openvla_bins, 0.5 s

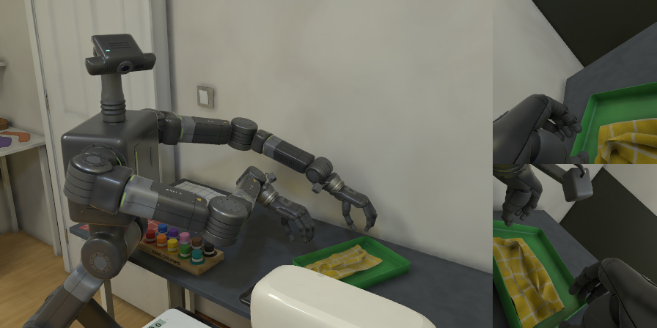R 162 217 1448, 26 94 22, 87 -13 -48, 37, tips 15 21 124, 21 72 125, 4 72 125, -13 73 121, -28 75 110. L 363 201 1551, 22 95 22, -88 9 46, 26, tips 15 -28 124, 21 -68 125, 4 -70 125, -12 -70 122, -27 -72 109. Base. Camera 831, 0 -94 -35

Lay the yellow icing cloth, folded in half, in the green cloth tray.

119 133 121 128 116 126 97 128 128 128 128 128 128 128 128 128 128 128 128 128 128 128 131 140 128 134 90 127 54 128 124 128 128 131 127 127 130 128 128 129 128 128 129 128 128 128 128
